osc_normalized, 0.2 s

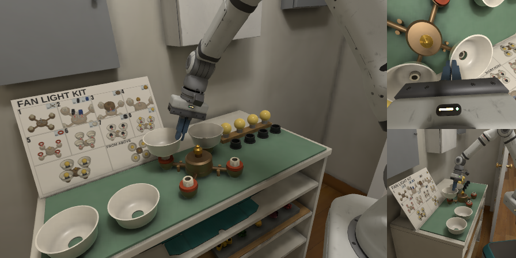R 593 -117 113, 25 26 -93, 64 68 36, 3. Base. Camera 216 378 429, 49 -76 -43, -85 -52 -7

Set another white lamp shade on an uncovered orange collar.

[0.011, 0.002, -0.034, -0.005, 0.021, 0.000, 1.00, 0.000, 0.000, 0.000]
